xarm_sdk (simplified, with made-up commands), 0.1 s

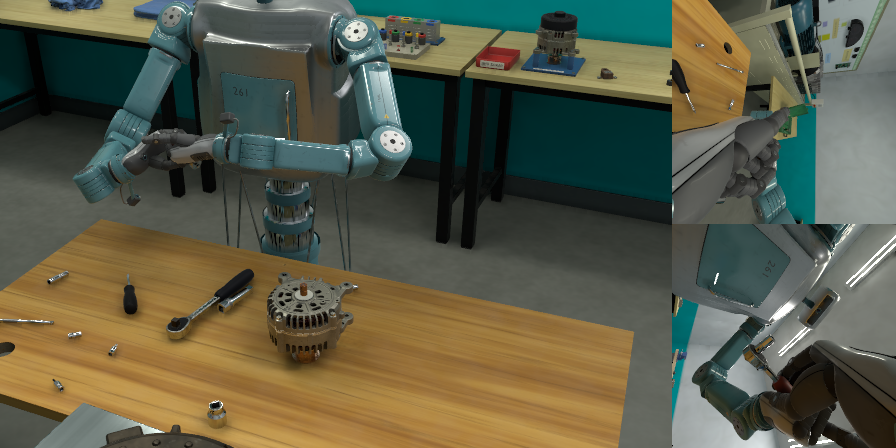R 452 -2 281, 0 100 0, -71 0 71, 3, tips 16 37 123, 22 54 124, 5 55 124. L 455 -55 347, -41 -82 41, -58 57 57, 0, tips 64 -96 80, 23 -43 57, 5 -42 58. Base. Camera 1755 866 958, -81 -33 -48, -38 93 -1
right.set_servo_cartesian([452.0, -2.4, 281.0, 89.9, 44.8, 179.8])
right.set_gripper_position(26)
right.move_thumb(16.5, 36.8, 123.1)
right.move_index(22.3, 54.4, 123.9)
right.move_middle(5.0, 55.0, 124.2)
left.set_servo_cartesian([454.5, -54.6, 346.5, 54.8, -45.4, 0.2])
left.set_gripper_position(0)
left.move_thumb(64.1, -95.8, 79.6)
left.move_index(23.0, -43.2, 57.5)
left.move_middle(4.6, -41.8, 57.7)
base.move(0.0, 0.0, 0.0)

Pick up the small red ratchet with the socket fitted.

right.set_servo_cartesian([452.3, -4.0, 280.9, 90.0, 44.9, 179.9])
right.set_gripper_position(153)
right.move_thumb(15.5, 27.3, 123.5)
right.move_index(22.4, 64.9, 124.3)
right.move_middle(5.0, 66.6, 124.2)
left.set_servo_cartesian([454.9, -53.2, 346.3, 55.4, -45.2, -0.2])
left.move_thumb(64.2, -95.7, 79.7)
left.move_index(23.5, -47.8, 54.9)
left.move_middle(4.7, -45.7, 52.3)
base.move(-0.1, 0.1, 0.0)
